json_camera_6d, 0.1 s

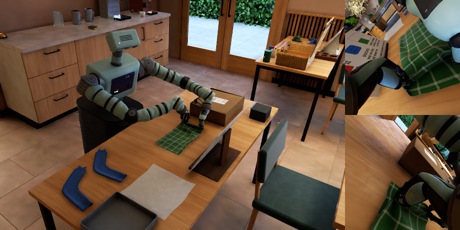R 79 43 1809, -3 86 50, 70 -34 63, 0, tips 13 28 104, 18 38 104, 4 39 105. L 181 74 1751, -3 86 50, 27 -48 84, 0, tips 13 -31 105, 17 -44 105, 3 -39 106. Base. Camera 968, 2 -87 -50
{"right": {"position": [0.079, 0.043, 1.809], "rotation": [-0.714, -0.370, 0.595, 0.700, -0.340, 0.628], "gripper": 0.000, "thumb": [0.013, 0.028, 0.104], "index": [0.018, 0.038, 0.104], "middle": [0.004, 0.039, 0.105]}, "left": {"position": [0.181, 0.074, 1.751], "rotation": [-0.962, -0.162, 0.220, 0.272, -0.477, 0.836], "gripper": 0.000, "thumb": [0.013, -0.031, 0.105], "index": [0.017, -0.044, 0.105], "middle": [0.003, -0.039, 0.106]}, "base": [0.000, 0.000, 0.000]}

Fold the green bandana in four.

{"right": {"position": [0.076, 0.035, 1.801], "rotation": [-0.714, -0.371, 0.594, 0.700, -0.340, 0.628], "gripper": 0.000, "thumb": [0.018, 0.064, 0.085], "index": [0.014, 0.017, 0.090], "middle": [0.005, 0.026, 0.097]}, "left": {"position": [0.178, 0.068, 1.744], "rotation": [-0.961, -0.164, 0.221, 0.273, -0.477, 0.836], "gripper": 0.000, "thumb": [0.018, -0.069, 0.083], "index": [0.016, -0.022, 0.092], "middle": [0.005, -0.026, 0.098]}, "base": [0.000, 0.000, 0.000]}
